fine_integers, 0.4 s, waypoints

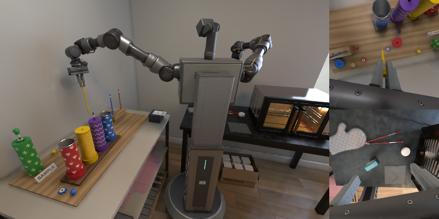R 564 -386 1184, 0 0 -100, 0 -100 0, 110. L 36 825 1248, -10 -11 -99, -77 64 0, 7. Base. Camera -940 254 1532, 90 2 -43, 2 -100 0
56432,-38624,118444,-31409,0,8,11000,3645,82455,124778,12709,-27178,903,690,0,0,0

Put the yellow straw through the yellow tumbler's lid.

56390,-38630,118467,-31414,-2,-5,11000,-10458,80353,128907,15966,-25462,1215,468,0,-1,3
